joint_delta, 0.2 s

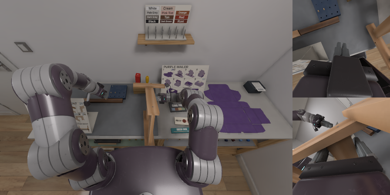R joints 8 55 53 40 -94 -93 -107, 512 -31 241, 6 100 0, 75 -4 -66, 81. L joints 18 7 38 94 33 29 -75, 479 259 304, 33 -18 -93, -49 -87 -1, 6. Torso joints 824. Base. Head -1 53. Camera 18 -1 892, 60 -1 -80, -2 -100 0

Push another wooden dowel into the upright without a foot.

R500463509521501496523491 L499494506497498502503494 T483
